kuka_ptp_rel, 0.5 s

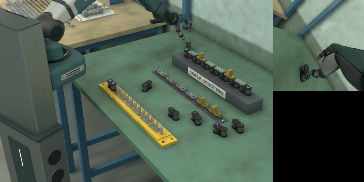R joints 6 59 80 -16 -11, 805 -76 87, 34 -16 -93, 94 5 34, 28, tips 15 17 124, 15 76 126, 6 44 74. Torso joints 743. Base. Camera -862 -1266 950, 64 59 -50, 66 -75 -5

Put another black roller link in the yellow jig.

PTP_REL {A1 0.96, A2 4.67, A3 -9.01, A4 12.56, A5 9.68}
GRIP(31.6)
